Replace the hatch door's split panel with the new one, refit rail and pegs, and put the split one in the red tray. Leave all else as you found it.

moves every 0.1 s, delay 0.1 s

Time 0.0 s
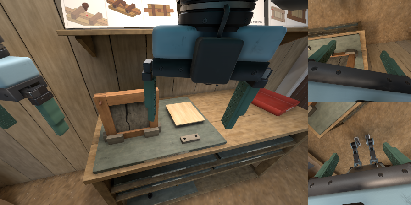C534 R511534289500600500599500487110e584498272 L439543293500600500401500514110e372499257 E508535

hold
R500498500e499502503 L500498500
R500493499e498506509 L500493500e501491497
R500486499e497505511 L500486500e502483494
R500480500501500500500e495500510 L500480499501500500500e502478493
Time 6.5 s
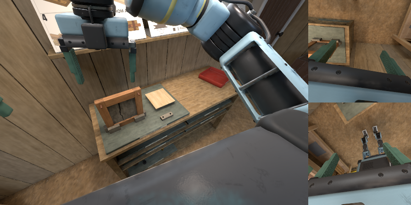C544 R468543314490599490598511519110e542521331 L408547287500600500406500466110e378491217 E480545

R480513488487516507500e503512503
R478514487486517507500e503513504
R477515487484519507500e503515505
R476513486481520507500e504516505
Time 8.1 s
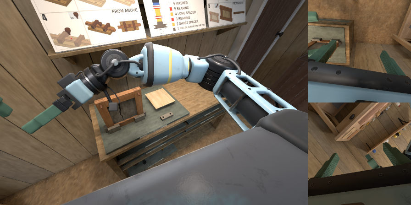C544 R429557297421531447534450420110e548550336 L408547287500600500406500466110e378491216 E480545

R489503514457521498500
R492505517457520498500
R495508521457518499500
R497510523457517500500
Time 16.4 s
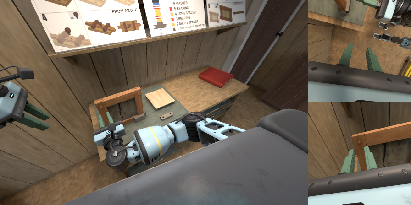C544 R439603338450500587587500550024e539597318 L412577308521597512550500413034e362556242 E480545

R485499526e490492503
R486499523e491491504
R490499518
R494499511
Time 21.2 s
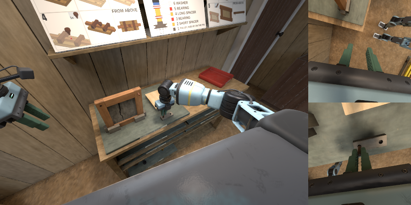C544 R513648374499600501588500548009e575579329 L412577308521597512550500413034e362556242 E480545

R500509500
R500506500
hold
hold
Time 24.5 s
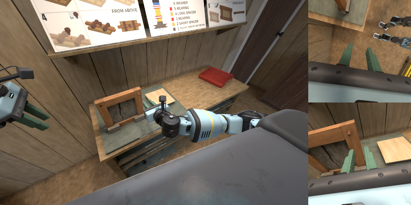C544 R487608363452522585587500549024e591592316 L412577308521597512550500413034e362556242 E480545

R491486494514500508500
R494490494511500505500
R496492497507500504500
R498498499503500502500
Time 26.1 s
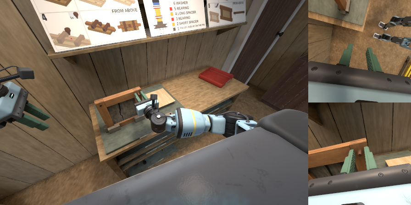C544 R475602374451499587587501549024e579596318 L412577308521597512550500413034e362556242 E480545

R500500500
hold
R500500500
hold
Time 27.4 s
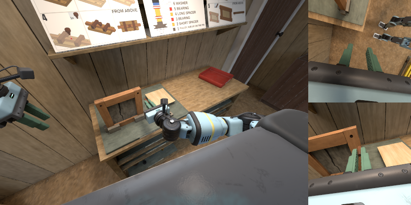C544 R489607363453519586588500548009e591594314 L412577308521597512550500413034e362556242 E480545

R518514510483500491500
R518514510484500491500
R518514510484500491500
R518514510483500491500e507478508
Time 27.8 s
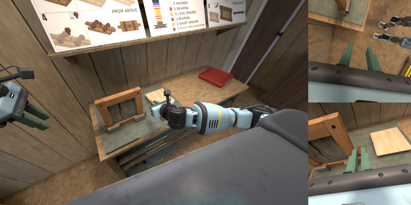C544 R496613367457545578588500548009e597586317 L412577308521597512550500413034e362556242 E480545

R518514509483500491500e505478508
R518514509483500491500
R518513508484500491500
R518513508484500491500
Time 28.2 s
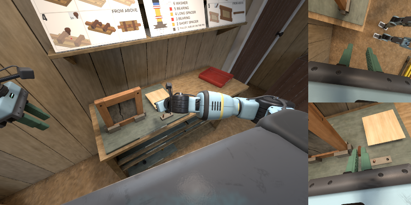C544 R504619371464568564588500548009e599577319 L412577308521597512550500413034e362556243 E480545

R519513508483500491500
R519512508483500491500
R519512507484500490500
R518512507484500490500
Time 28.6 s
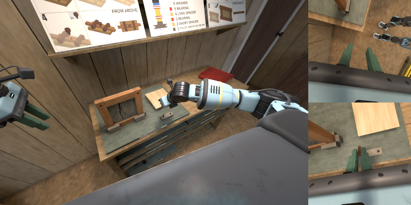C544 R512624374474585546587500548009e599572322 L412577308521597512550500413034e362556242 E480545

R518512507483501491500
R518513507483501491500
R518514508484500491500
R517517507485500491500
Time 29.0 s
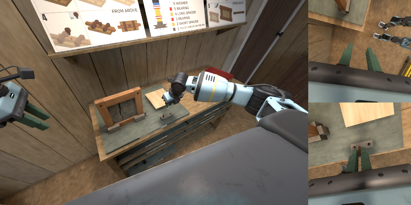C544 R520630377487596523588500548009e594570325 L412577308521597512550500413034e362556243 E480545

R514523507486500492500e480501509
R510528507488500493500
R506528506492500495500
R503524505495500497500
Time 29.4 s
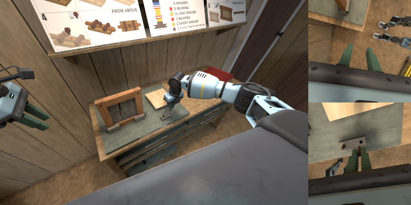C544 R526640380498600504588500548009e586571328 L412577308521597512550500413034e362556242 E480545

R501515502
hold
R500500500
hold
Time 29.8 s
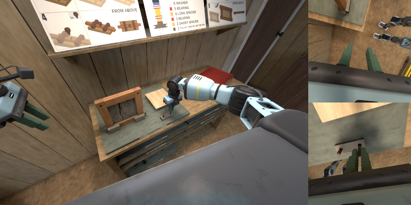C544 R526645381499600501588500548009e581574329 L412577308521597512550500413034e362556242 E480545

R500501500
R500504500
R500507500
R500509500
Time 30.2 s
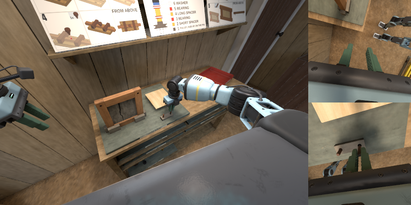C544 R526646381499600501588500548009e581574329 L412577308521597512550500413034e362556242 E480545

R500510500
R500510500
R499509500
R500506500
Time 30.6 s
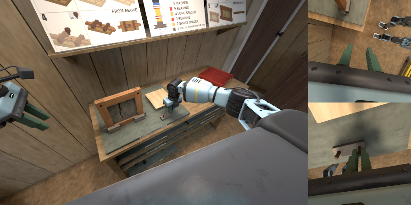C544 R526650381499600501588500548009e580576329 L412577308521597512550500413034e362556242 E480545

hold
hold
hold
R500500500500500500515
hold
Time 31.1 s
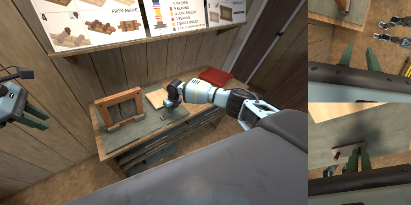C544 R526651381499600501588500548009e580577328 L412577308521597512550500413034e362556242 E480545

hold
hold
R500497500
R500484501
R499469501500501500503
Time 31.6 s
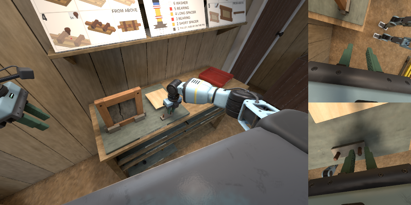C544 R526651381499600501588500548024e580577328 L412577308521597512550500413034e362556242 E480545

R494457498499505500500
R489453495498509501505e502480505
R485456494497514502500e498481506
R482463493497518502504
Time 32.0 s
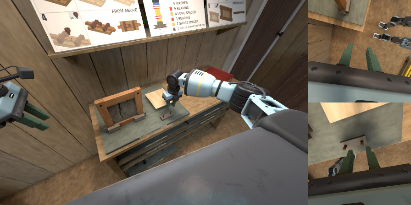C544 R523635380499600500591501542031e582570330 L412577308521597512550500413034e362556242 E480545

R480469493496519502500
R480467494497519502504
R480467493497519502500
R480468492497519502503
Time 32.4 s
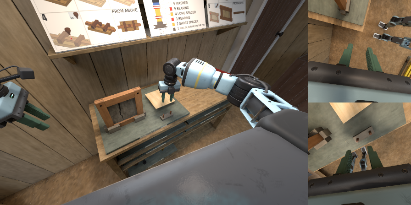C544 R516619378495600496599505516039e579565332 L412577308521597512550500413034e362556242 E480545

R480469493496519502500
R479468493496519502500
R478470493497519502500
R476472493497519502504e486487504
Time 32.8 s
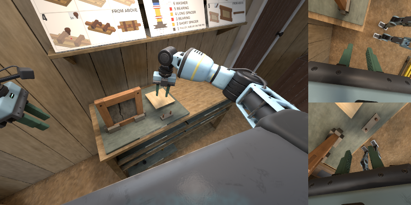C544 R507606374491599493599508487042e574561334 L412577308521597512550500413034e362556242 E480545

R473475493496518502500
R470477493496518503500
R466483493495519502500
R463486493495519502505
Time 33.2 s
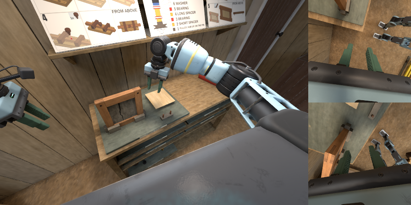C544 R495595372486599491591509460046e567557336 L412578309521597512550500413034e362556243 E480545

R458491492494518502500
R454495492494518502500
R450498492494518502500
R449500492494518503500e461496496
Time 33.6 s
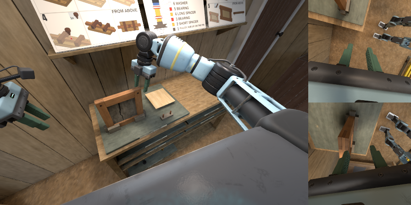C544 R478590368480597487576507436051e553555337 L412578308521597512550500413034e362556243 E480545

R449501493494518503500e461495494
R452501493494517502500
R461501494495513502500
R471500496497510502500
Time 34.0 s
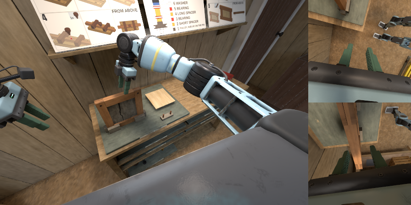C544 R456590365474595484556501417051e535553334 L412577308521597512550500413034e362556242 E480545

R485500498
hold
hold
hold
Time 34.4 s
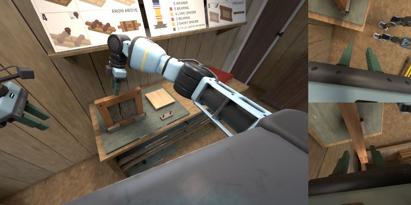C544 R448590364471594483549500413051e528553331 L412577308521597512550500413034e362556242 E480545

R500511500
R501522500
R501528500
R501526500
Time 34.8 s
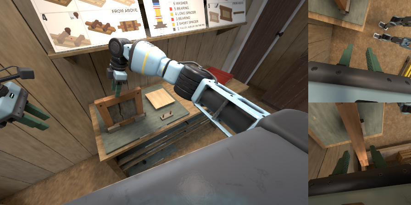C544 R449595364471594484549500413051e529556332 L412577308521597512550500413034e362556243 E480545

R501522500
R500516500
R500509500
hold
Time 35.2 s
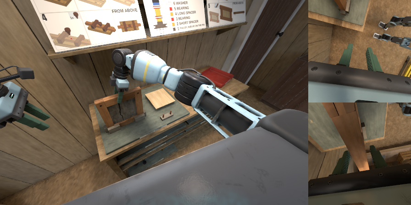C544 R449604364471594484549500413051e529561331 L412577308521597512550500413034e362556242 E480545

hold
R500500500500500500460
R500500500500500500460
R500500500500500500460
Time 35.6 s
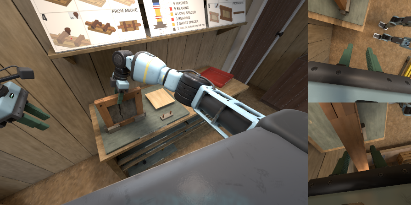C544 R449605364471594484549500413044e529561331 L412577308521597512550500413034e362556242 E480545

R500500500500500500463
hold
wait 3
R500486500
R500472499
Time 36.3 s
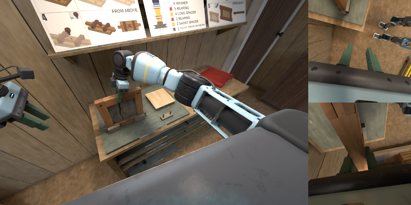C544 R449605364471594484549500413028e530561331 L412577308521597512550500413034e362556242 E480545

R501463497e503479503
R504465492
R511475480
R518491468
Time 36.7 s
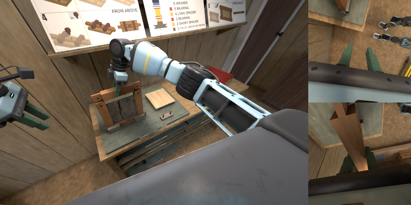C544 R450592362471594484549500413028e531554332 L412577308521597512550500413034e362556242 E480545

R523505462
R523513461
R517528469
R510541481e519524498
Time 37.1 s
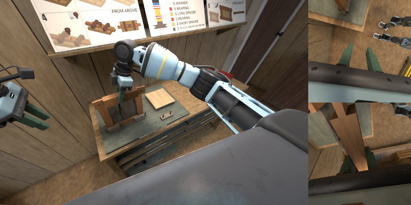C544 R458592347470594484549501413028e546561335 L412577308521597512550500413034e362556242 E480545

R505550491e512524496
R502551497e507524494
R501550499e503524493
R500551500e501524492
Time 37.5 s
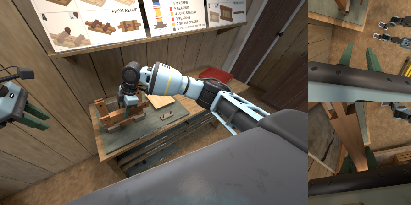C544 R461611342471594483549500413028e552571333 L412577308521597512550500413034e362556242 E480545

R500552500e500523491
R500551500e499522490
R501550500e498521490
R501550500e496521490
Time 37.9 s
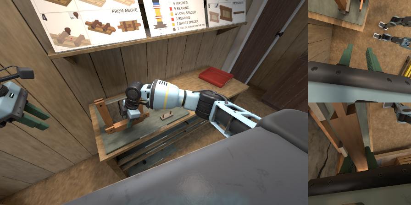C544 R461633342471594483549500413028e551581330 L412577308521597512550500413034e362556242 E480545

R500543500e495517491
R500534499
R500524500
R500518500
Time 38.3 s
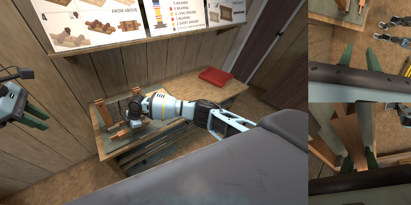C544 R461652342471594483549500413028e549589325 L412577308521597512550500413034e362556242 E480545

R500510500
R500504500
hold
hold
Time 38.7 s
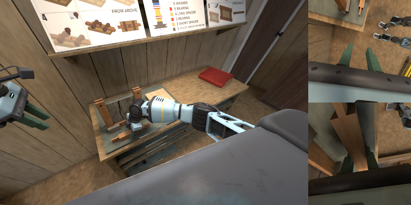C544 R461657342470594483549500413028e548591324 L412577308521597512550500413034e362556243 E480545

R501501500500500500522
hold
R500501500
hold
R500495500
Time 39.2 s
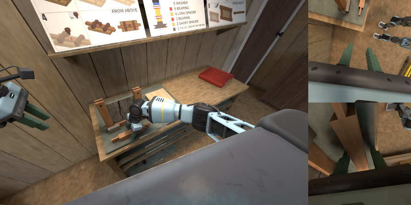C544 R461657342470594483549500413050e548591324 L412577308521597512550500413034e362556242 E480545

R500482500
R502468502501500500504
R507458506503500502500
R516459512506500504507
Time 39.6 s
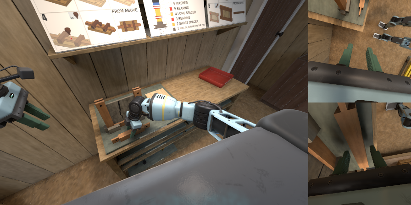C544 R461650342470594484549501413052e550588326 L412577308521597512550500413034e362556242 E480545

R528470521511500506500e542486507
R538482527514500508507e552490502
R542487530516500509500e556493496
R542489530516500509506e554495491 L503500503
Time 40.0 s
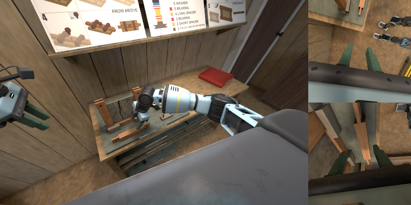C544 R472637350462593498548518414066e567583329 L412577308521597512550500413034e362556242 E480545

R542489530517500509500e552494487 L510500514
R541490530516500509508e550493484 L518502526
R540489531516499510500 L525502536
R538491531516499509508 L529503541
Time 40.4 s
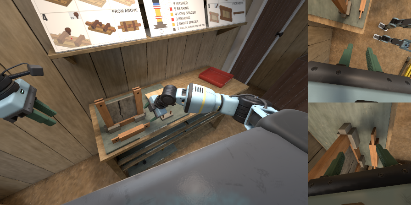C544 R490632363450584520543545422080e590580324 L416578314521597512550500413034e365557249 E480545

R535493532517500509500 L530503543
R531495532517500510506 L530502543
R529497533517500510500 L530503543
R527498534516500509509e515497490 L530503543
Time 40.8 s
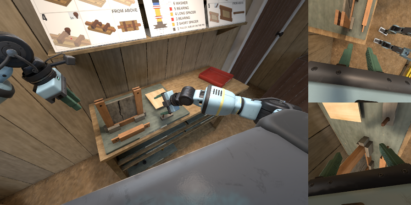C544 R505629377439569539536568436094e604578316 L429579332521597512550500413034e377556266 E480545

R525499534516501509500e510497494 L530503543501501500500
R523499531516500509506 L528503540
R518501524512500507500 L522504531
R513501519509501505500 L516505523
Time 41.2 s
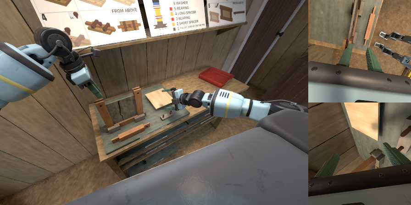C544 R516628390431549553525585454109e609577312 L442580349521597511549499413034e393553280 E480545

R511503516508501504500 L513506520
R509506515507500504500 L514508520
R505513512505500503500 L517517523
R501519507 L518525524
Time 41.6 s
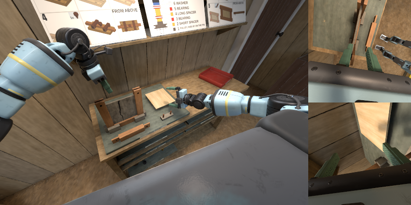C544 R522629398428537559519592466109e607571317 L449583359521597512549500413034e403551286 E480545

R500514503 L515525519
L510518513
L504510506
hold
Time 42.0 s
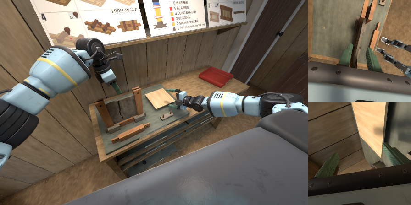C544 R522634400428535560518593467109e604573318 L455592367521597512549500413034e414553290 E480545

hold
hold
R498509504 L499513498
R496517507 L498526497
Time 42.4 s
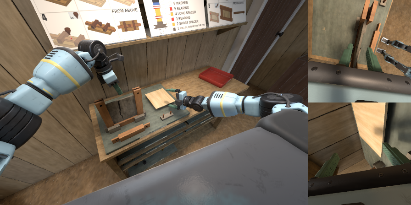C544 R522634400428535560518593467109e604573318 L455593367521597512549500413034e414554290 E480545

R495520508 L497534497499501500500
R495516508 L496532497
R495511509 L498528497
R495506510 L500521499501500500466
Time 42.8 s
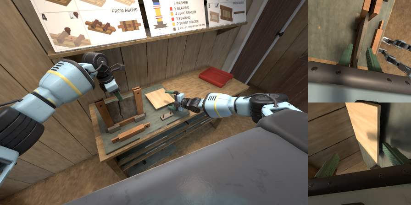C544 R520642403428535560518593467109e597576321 L454605366521597511548500412034e413560289 E480545

R494501512 L501511500
R494502512 L500505500
R493502512
R494501511500500500479
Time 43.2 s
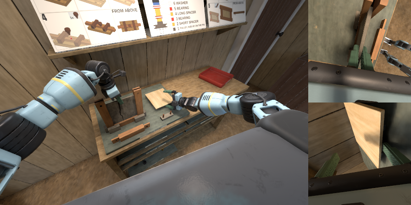C544 R517644408428535560518593467109e591576324 L454611366521597512548500412008e412564288 E480545

R497499506
R499495502500500500460
R500493500
R500493500500500500466
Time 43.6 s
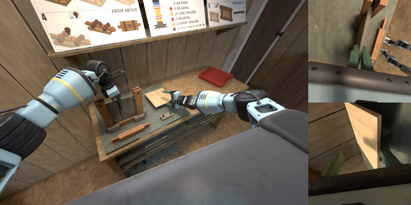C544 R516643411428535560518593467078e587576326 L454611366522597512548500412007e412564288 E480545

R500493501
R500493501500500500469
R500493500
R500494499
